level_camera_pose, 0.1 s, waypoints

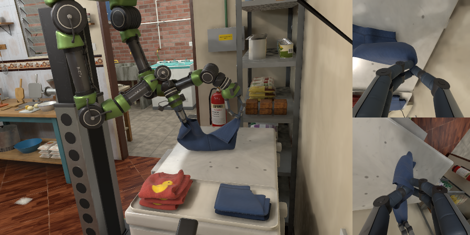R 1 405 1230, 27 88 40, -26 -34 91, 0, tips 0 -7 146, 12 5 146, -12 5 146. L 254 406 1234, 22 97 -11, 97 -23 -5, 0, tips 0 8 146, 12 -4 146, -12 -3 147. Base. Camera 598, -3 30 95, 100 9 0
R500601557527588540474466591000t500500500i500500500m500500500 L563602559522597489597477495000t500500500i500500500m500500500 B500500500

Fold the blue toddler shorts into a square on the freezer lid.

R498609551523588542478463590000t500517492i500490495m500488495 L561609548520597488597478490000t500483492i500511495m500513494
